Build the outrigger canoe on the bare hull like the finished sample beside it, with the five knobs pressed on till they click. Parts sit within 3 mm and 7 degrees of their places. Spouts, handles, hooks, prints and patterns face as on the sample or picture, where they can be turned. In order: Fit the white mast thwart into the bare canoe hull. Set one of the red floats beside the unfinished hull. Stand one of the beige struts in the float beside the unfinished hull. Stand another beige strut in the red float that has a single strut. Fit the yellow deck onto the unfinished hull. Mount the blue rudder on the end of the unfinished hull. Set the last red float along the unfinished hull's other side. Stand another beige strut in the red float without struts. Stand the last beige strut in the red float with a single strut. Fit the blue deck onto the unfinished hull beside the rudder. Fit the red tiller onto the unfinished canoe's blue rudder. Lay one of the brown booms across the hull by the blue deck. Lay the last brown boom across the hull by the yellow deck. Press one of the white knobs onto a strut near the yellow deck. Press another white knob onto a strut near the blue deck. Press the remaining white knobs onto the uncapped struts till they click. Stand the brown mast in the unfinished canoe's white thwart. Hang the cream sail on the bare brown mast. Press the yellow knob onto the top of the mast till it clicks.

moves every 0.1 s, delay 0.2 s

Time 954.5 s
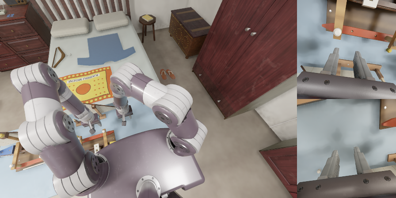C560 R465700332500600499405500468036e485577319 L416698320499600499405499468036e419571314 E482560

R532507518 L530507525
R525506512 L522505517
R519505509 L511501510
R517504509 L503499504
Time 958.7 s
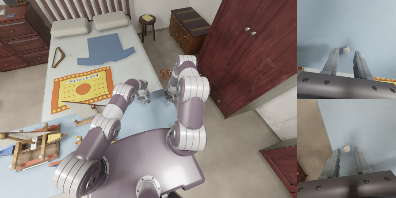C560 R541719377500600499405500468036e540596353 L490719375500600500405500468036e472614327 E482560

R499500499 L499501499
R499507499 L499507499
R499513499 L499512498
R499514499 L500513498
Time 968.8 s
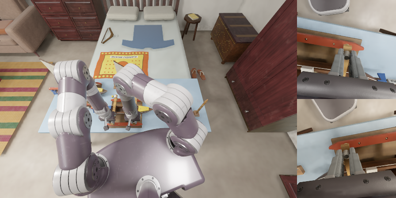C559 R475704327500600501400500499017e484578320 L435704328499600502400499499017e435577326 E482560

hold
hold
L500502501
R500501501500500500513 L500502501500500500513
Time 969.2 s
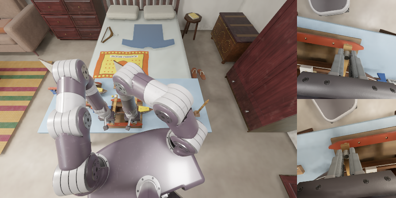C560 R475704327500600500400500499017e484578320 L435704327500600501400500499017e435577325 E482560

hold
hold
hold
hold
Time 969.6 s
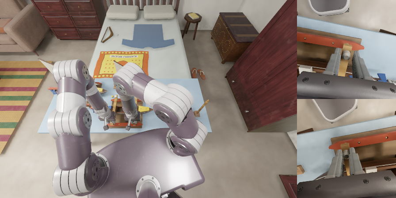C560 R475704326501600500400501499020e485578319 L435705327500600501400500499030e436578325 E482560

R500493499 L501493499
R501483499 L501483499
R502484499 L501484499
R503493498 L501493498499500500500
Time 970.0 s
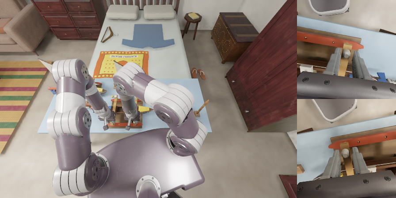C560 R475701326500600500400500499030e486575318 L436701327500600501400500499030e436574323 E482560

R502500498499500499500
hold
R500500500
R501499499500500500470 L501500499500500500470
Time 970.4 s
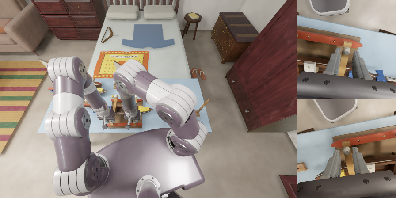C560 R476700326501600499400501499030e486574318 L435700327500600500400500499030e436573322 E482560

hold
hold
hold
hold
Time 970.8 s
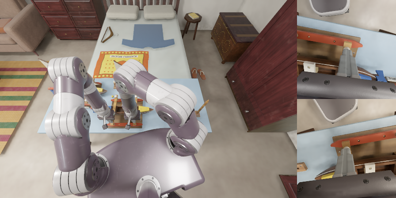C560 R476700326501600499400501499000e486574318 L436700327500600500400500499000e436573322 E482560

hold
R500503499 L501503499
R500506499 L501506499
R501508500 L501508499
R501511500 L500511499
R501514499500500500500 L500515499
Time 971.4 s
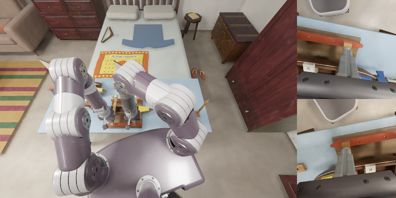C560 R475701326501600499400501499000e485575319 L436701327500600500400500499000e436574323 E482560

R501517500 L500518500
L499518500
hold
hold
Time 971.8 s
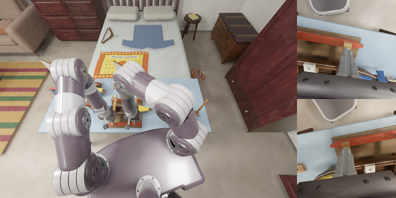C559 R474701328500600500400500499000e484576321 L435701329499600501400499499000e435575326 E482560

hold
R502518500
R502516500 L499517499
R498501503500500500510 L498501503
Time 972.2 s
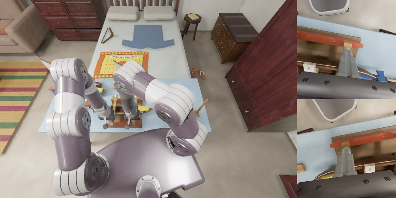C559 R474701328500600500400500499000e484576321 L435701329499600501400499499000e435575326 E482560

R498501503500500500505
hold
L501502499
hold
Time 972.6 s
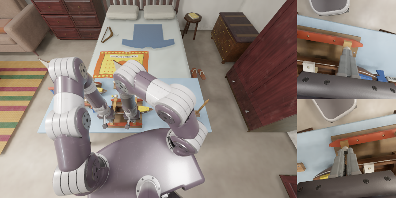C560 R475700327500600500400500499001e486574318 L435700328500600500400500499000e436573323 E482560

hold
hold
R505490501 L495491498501500500500
R513478502 L489480496
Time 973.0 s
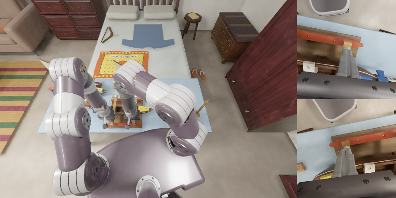C560 R475700327500600500400500499001e486575319 L435701328500600500400500499000e436574323 E482560

R527473504 L481477492
R540475506499500500533 L476480490500500500530
R547479507 L478486491
R550482508 L483492494
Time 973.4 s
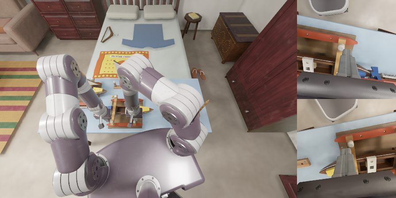C560 R483691328500600500400500499000e496564320 L429693326500600501400500499000e429565317 E482560

R551483509 L491496497
R552484508
R552484507
R552484507500500499500
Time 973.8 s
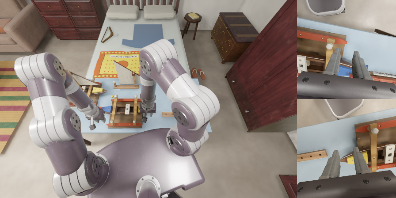C560 R502684332500600499400500499033e509558322 L423690324500600501400500499030e425563314 E482560

R552484508
R551484508e538487494
R551483508e536488489
R552483508e532490488
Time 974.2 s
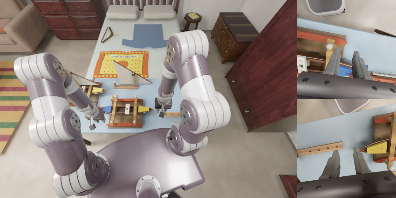C560 R523677336499600499400499499033e527551322 L423690324500600501400500499030e425563314 E482560

R551483508
R551483508
R551483508
R551483509
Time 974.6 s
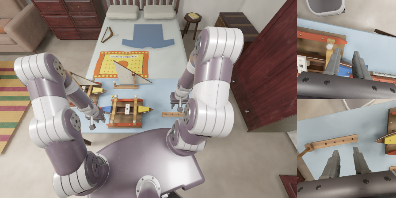C560 R547669341498600500400498499033e544546316 L423690324500600501400500499030e425563314 E482560

R551483508
R551483508
R551485508
R550489508
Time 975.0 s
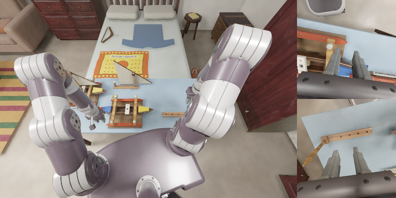C560 R569661345498600500400498499033e554544313 L423690324500600500400500499030e425563314 E482560

R546498507499500499500
R539507505
R525513503
R511515501 L499499499
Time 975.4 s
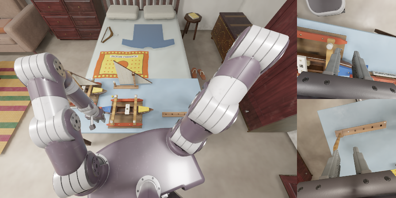C560 R589659349498600499400498499033e564548316 L423690324500600501400500499030e425563314 E482560

R503510499
hold
hold
hold
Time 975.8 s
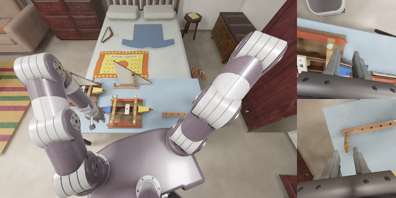C560 R594664349499600499400499499033e567552318 L422690324500600500400500499030e425563314 E482560

hold
hold
hold
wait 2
R499504498
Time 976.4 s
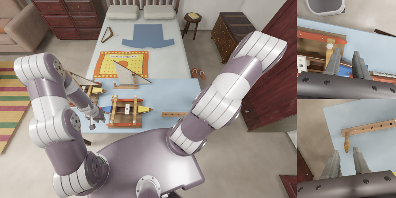C560 R594664349499600499400499499033e567552318 L422690324500600500400500499030e425563314 E482560

R498510498501499500500
R499518498
R500525498
R500526499
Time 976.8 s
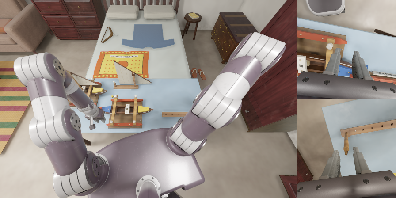C560 R594669349499600499400499498033e569554320 L422690324500600500400500499030e425563314 E482560

R499523499
R499516499
R499510498
R499505498
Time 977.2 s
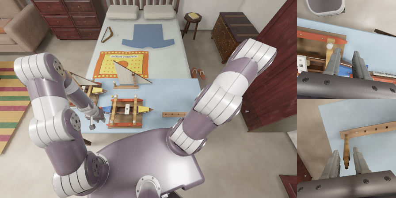C560 R594679349499600499400499498033e572561324 L422690324500600500400500499030e425563314 E482560

R499502499
R500500499
hold
hold
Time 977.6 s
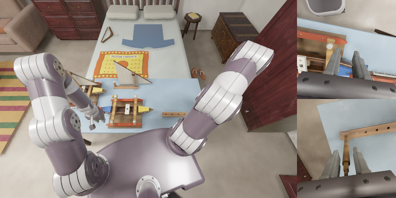C560 R594681349499600499400499498033e573562325 L422690324500600500400500499030e425563314 E482560

R499499499500500500467
hold
hold
hold
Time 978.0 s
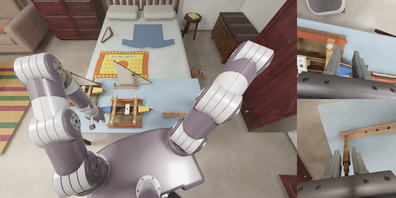C560 R594681349499600499400499498014e573562325 L422690324500600500400500499030e425563314 E482560

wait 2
R500489499
R499479499
R499476498
R498476498
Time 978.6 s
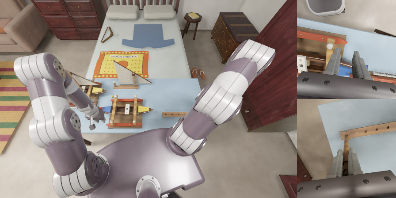C560 R594677349499600500400499498014e571559323 L422690324500600500400500499030e425563314 E482560

R495473499
R487470499
R472472500
R457477500
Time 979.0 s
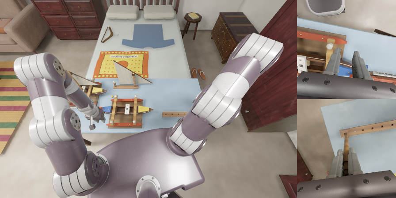C560 R591665349500600500400500498014e565551318 L422690324500600500400500499030e425563314 E482560

R449484500
R445491500
R444496500
R445497500500500501500
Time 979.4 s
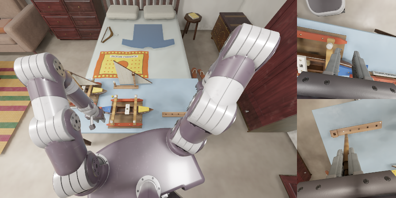C560 R571658350501600499400501498014e552544314 L423690324500600500400500499030e425563314 E482560

R445497500
R444497500
R444497500
R444497500
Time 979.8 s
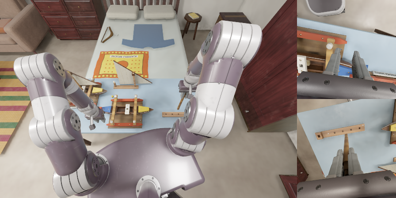C560 R550657350501600499400501498014e543542313 L422690324500600500400500499030e425563314 E482560

R444497500
R444497500
R444497500
R444498500
